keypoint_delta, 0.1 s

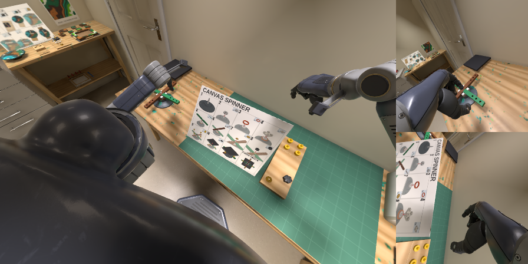R 373 343 340, 37 92 15, -38 0 92, 47, tips 15 5 124, 14 89 125, 6 44 74, -10 40 66, -21 39 59. L -142 431 558, 14 94 31, 44 22 -87, 25, tips 15 -19 124, 15 -75 126, 6 -43 74, -10 -40 66, -21 -39 60. Base. Head 34 57. Camera 676, 0 84 54, 100 0 0

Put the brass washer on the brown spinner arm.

R500500500502501495498500503t500500500i500499500m500500500r500500500l500500499 L542508468488502498503502494t500500500i500500500m500500500r500500499l500500500 B500500500
